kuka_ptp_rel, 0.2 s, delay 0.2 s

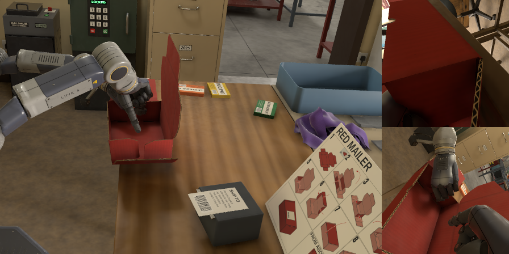R joints 37 49 -60 83 70 -72 -69, 552 -94 135, 36 4 -93, 0 100 4, 71, tips 16 -12 123, 15 106 124, 7 43 74, -10 41 66, -21 39 60. L joints 45 7 -52 85 56 -29 -130, 583 117 49, 90 15 -40, -16 99 0, 0, tips 16 -37 106, 20 -51 106, 7 -45 62, -10 -43 55, -22 -42 51. Torso joints 608. Base. Camera 549 -1104 675, 12 86 -49, 99 -9 9

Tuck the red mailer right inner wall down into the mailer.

R: PTP_REL {A1 4.83, A2 0.63, A3 1.79, A4 -1.79, A5 3.99, A6 -4.56, A7 -5.55}
L: PTP_REL {A1 -0.01, A2 0.01, A3 0.01, A4 0.06, A5 -0.10, A6 -0.04, A7 0.12}
